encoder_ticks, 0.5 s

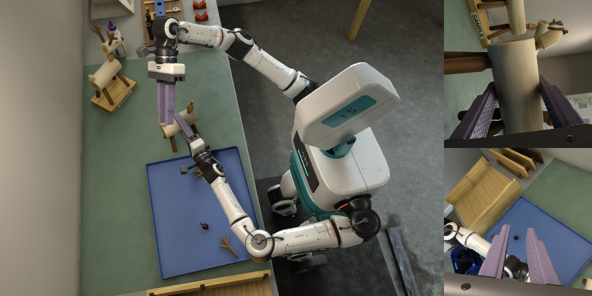R joints 122 36 -81 52 -49 94 7, 555 -164 396, 22 71 -67, 52 -67 -53, 25. L joints 81 0 -97 76 -59 -10 52, 523 -308 138, 32 -95 -2, 1 -1 100, 62. Torso joints 369. Base. Camera 510 427 1324, -9 -44 -89, -97 23 -1
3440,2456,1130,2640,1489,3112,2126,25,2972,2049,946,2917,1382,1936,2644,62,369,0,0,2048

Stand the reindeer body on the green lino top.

3440,2456,1130,2639,1488,3112,2126,25,2906,2048,987,2900,1314,1960,2638,52,369,0,0,2048
